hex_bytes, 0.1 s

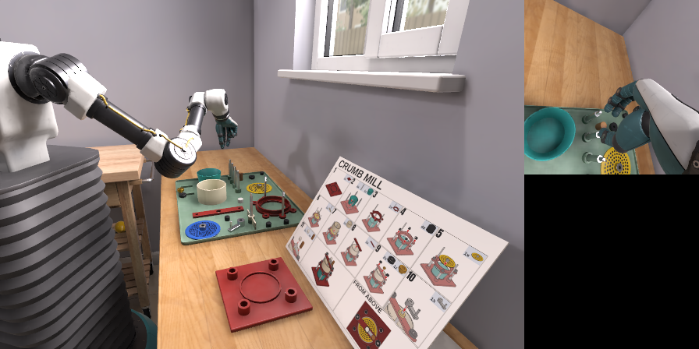R -160 308 1156, 0 100 0, 19 0 98, 26, tips 15 27 124, 24 67 125, 6 68 125, -10 41 65, -22 39 59. Base. Camera 490, 0 36 93, 100 -1 0

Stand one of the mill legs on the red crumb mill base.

7F6824835800800800B13800800800800800800800800800800800800800800800800800800
